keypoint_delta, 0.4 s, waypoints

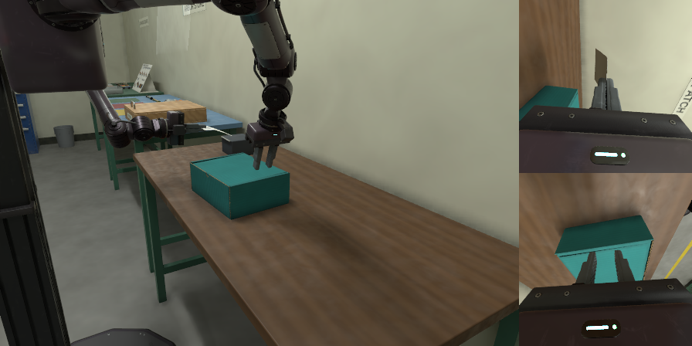R 9 290 914, -16 94 30, -88 0 -48, 28. L -205 259 1237, 87 9 49, 8 -100 4, 0. Base. Camera 446, 0 33 94, 100 0 0

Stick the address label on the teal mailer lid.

R500500499 L552502351495496510494504510 B500500500
